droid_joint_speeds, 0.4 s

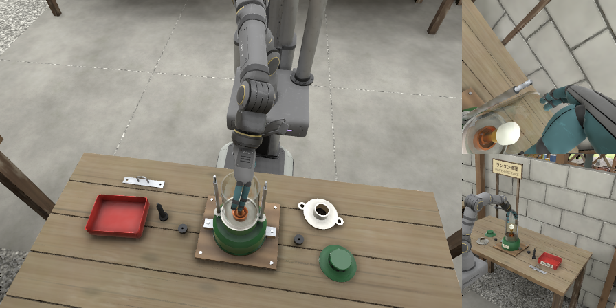R joints 40 13 48 100 -32 37 21, 549 -1 253, 1 -15 -99, 100 0 1, 81, tips 13 -11 103, 18 91 102, 4 89 105. Torso joints 476. Base. Camera 907 44 868, -59 -11 -80, -15 99 -2

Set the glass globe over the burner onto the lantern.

[-0.09, 0.13, -0.04, -0.11, -0.09, 0.14, 0.01, 0.09, 0.000, 0.000, 0.000, 0.000, 0.000, 0.000, 0.000, 0.000, 0.000, 0.000, 0.000, 0.000, 0.000]
